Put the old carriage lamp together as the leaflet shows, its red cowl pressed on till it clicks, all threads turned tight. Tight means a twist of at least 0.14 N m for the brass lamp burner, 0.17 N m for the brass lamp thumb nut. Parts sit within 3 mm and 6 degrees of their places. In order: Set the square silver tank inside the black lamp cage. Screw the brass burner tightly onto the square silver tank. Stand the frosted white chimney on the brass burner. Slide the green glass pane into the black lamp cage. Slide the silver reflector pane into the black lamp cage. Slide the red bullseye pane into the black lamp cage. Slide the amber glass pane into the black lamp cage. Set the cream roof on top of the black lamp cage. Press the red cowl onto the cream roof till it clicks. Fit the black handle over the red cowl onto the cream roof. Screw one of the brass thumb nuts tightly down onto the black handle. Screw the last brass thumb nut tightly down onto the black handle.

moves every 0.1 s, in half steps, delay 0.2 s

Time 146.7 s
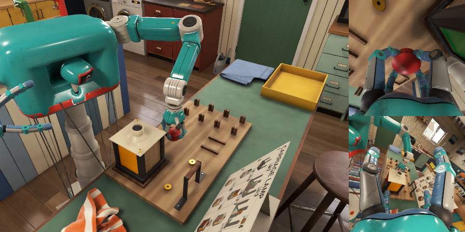C537 R411589376571507570566526430126t500427623i572500623m500572623r428500623e328634369 L499662442500600500443500418042t500526622i528500622m500471623r472500622e515579507

L473412482500520500500e486452490
L459418472500530500500e482460475
L445432462500540500500
L438446453500546500500i458499470r544499467
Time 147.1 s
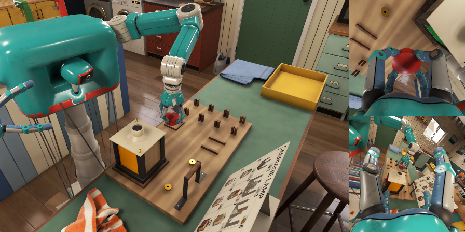C537 R411589376571507570566526430126t500427623i572500623m500572623r428500623e328634369 L495642439500600500435500424042t500526622i528500622m500471623r472500622e513569506

L431456448500552500500i458499470r544499467
L429460447500554500500i458499470r544499467
L429470447498552500500i458499470r544499467
L431480450498550500500i458499470r544499467
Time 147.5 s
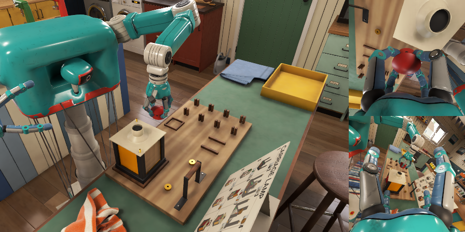C537 R411589376571507570566526430126t500427623i572500623m500572623r428500623e328634369 L482630428500600500412500452042t500526622i528500622m500471623r472500622e506566493

L450502464500538500500i458498470r544499467
L475528482500520500500i458498470r544498467
L491530497i458498470r544498467
L498514502i458498470r544498467
